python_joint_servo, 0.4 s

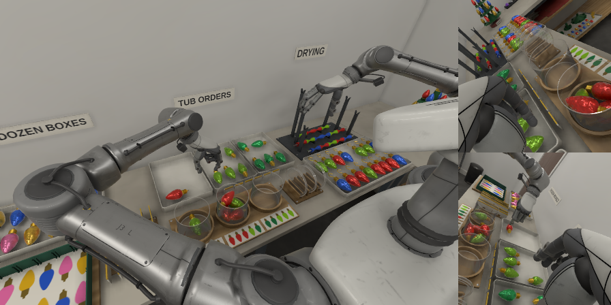R joints 82 100 -57 117 137 -60 -31, 518 -312 314, 7 15 -99, 38 91 17, 104, tips 9 -10 133, 25 112 135, 7 113 135, -11 113 131. L joints 83 63 -70 111 116 -63 -34, 575 127 151, 0 8 -100, 11 99 8, 27, tips 14 -20 134, 16 -81 135, 7 -47 80, -11 -43 71. Torso joints 589. Base. Camera 31 328 685, 69 -37 -62, -46 -89 2
right.servo_j([1.432, 1.743, -0.999, 2.044, 2.393, -1.049, -0.539])
right.gripper.move(0.104)
right.move_thumb(0.009, -0.010, 0.133)
right.move_index(0.025, 0.112, 0.135)
right.move_middle(0.007, 0.113, 0.135)
right.move_ring(-0.011, 0.113, 0.131)
left.servo_j([1.454, 1.092, -1.218, 1.942, 2.029, -1.101, -0.598])
left.gripper.move(0.027)
left.move_thumb(0.014, -0.020, 0.134)
left.move_index(0.016, -0.081, 0.135)
left.move_middle(0.007, -0.047, 0.080)
left.move_ring(-0.011, -0.043, 0.071)
torso.move(0.589)
base.move(0.000, 0.000, 0.000)

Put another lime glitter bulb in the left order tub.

right.servo_j([1.431, 1.745, -0.999, 2.048, 2.394, -1.046, -0.539])
left.servo_j([1.470, 0.816, -1.278, 1.628, 1.963, -1.132, -0.709])
torso.move(0.590)
